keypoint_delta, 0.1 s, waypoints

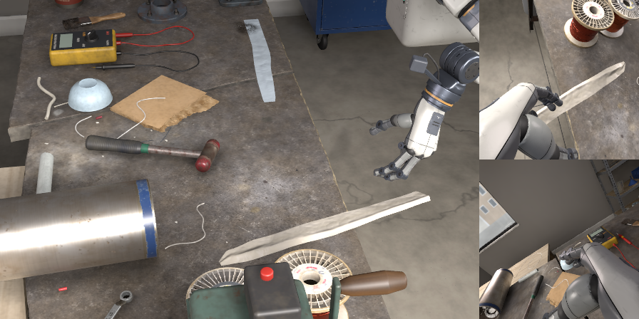R 16 728 1689, -31 31 -90, -95 -3 32, 96, tips 15 -12 123, 21 106 124, 4 106 125, -13 107 122, -28 104 102. L 262 865 1168, -67 66 35, -8 -53 84, 70, tips 15 -5 125, 24 -90 126, 7 -90 125, -10 -40 66, -21 -39 59. Camera 1000, 0 60 80, 100 0 0

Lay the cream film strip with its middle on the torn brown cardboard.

R496497506 L495504489504504498512506511t500497500i500501500m500500500r500500499l500500499
